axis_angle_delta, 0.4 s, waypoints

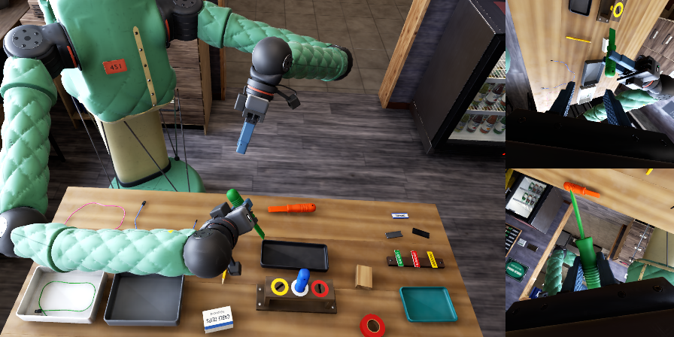R 810 32 246, -54 69 -48, -38 -71 -59, 24. L 714 90 338, 27 -52 -81, 71 -47 53, 50. Camera 1210 -226 949, -53 37 -76, 54 84 4

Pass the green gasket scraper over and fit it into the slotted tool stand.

right position: 6.3 0.7 -0.7; rotation: 0.01 0.70 -0.72 24.4; gripper: 0.0
left position: -0.2 1.3 0.6; rotation: 0.74 0.67 -0.03 0.1
